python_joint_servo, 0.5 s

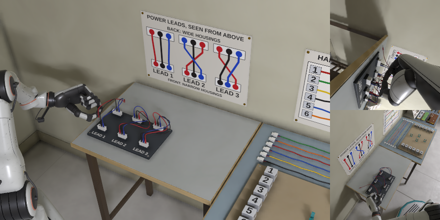R joints -60 30 108 -108 92 32, 534 285 867, 37 -86 -35, 92 39 1, 0, tips 25 55 154, 26 75 157, 9 64 89, -14 61 80, -31 60 72. Torso joints 380. Base. Camera -66 -1007 2030, 45 62 -64, 78 -62 -6
arm.servo_j([-1.043, 0.519, 1.881, -1.879, 1.601, 0.560])
arm.gripper.move(0.000)
arm.move_thumb(0.025, 0.055, 0.154)
arm.move_index(0.026, 0.075, 0.157)
arm.move_middle(0.009, 0.064, 0.089)
arm.move_ring(-0.014, 0.061, 0.080)
arm.move_little(-0.031, 0.060, 0.072)
torso.move(0.380)
base.move(0.000, 0.000, 0.000)

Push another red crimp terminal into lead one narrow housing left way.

arm.servo_j([-1.043, 0.522, 1.891, -1.871, 1.602, 0.567])
arm.move_thumb(0.026, 0.059, 0.152)
arm.move_index(0.027, 0.072, 0.155)
arm.move_ring(-0.014, 0.062, 0.079)
arm.move_little(-0.030, 0.059, 0.072)
